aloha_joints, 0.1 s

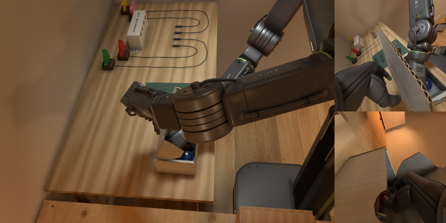R joints 20 2 -61 60 -48 -16 38, 494 95 60, 61 1 -79, 39 86 31, 3, tips 12 28 104, 13 50 105, 5 37 62, -8 34 55, -18 33 49. L joints 84 22 -122 70 121 -43 -52, 517 88 187, -12 25 -96, -6 96 26, 25, tips 12 -13 104, 12 -66 105, 5 -37 62, -8 -34 56, -18 -33 50. Torso joints 933. Base. Camera 344 646 983, 15 -61 -78, -99 -12 -10
[1.458, 0.376, -2.134, 1.230, 2.119, -0.756, -0.899, 0.32, 0.012, -0.013, 0.104, 0.012, -0.066, 0.105, 0.005, -0.037, 0.062, -0.008, -0.034, 0.056, -0.018, -0.033, 0.050, 0.341, 0.042, -1.065, 1.048, -0.832, -0.273, 0.660, 0.04, 0.012, 0.028, 0.104, 0.013, 0.050, 0.105, 0.005, 0.037, 0.062, -0.008, 0.034, 0.055, -0.018, 0.033, 0.049, 0.933, 0.000, 0.000, 0.000]

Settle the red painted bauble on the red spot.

[1.458, 0.376, -2.134, 1.230, 2.119, -0.756, -0.899, 0.31, 0.012, -0.013, 0.104, 0.012, -0.065, 0.105, 0.005, -0.037, 0.063, -0.008, -0.034, 0.056, -0.018, -0.033, 0.049, 0.341, 0.047, -1.072, 1.059, -0.821, -0.281, 0.654, 0.00, 0.013, 0.034, 0.103, 0.014, 0.045, 0.104, 0.005, 0.037, 0.059, -0.008, 0.034, 0.053, -0.017, 0.033, 0.048, 0.933, 0.000, 0.000, 0.000]
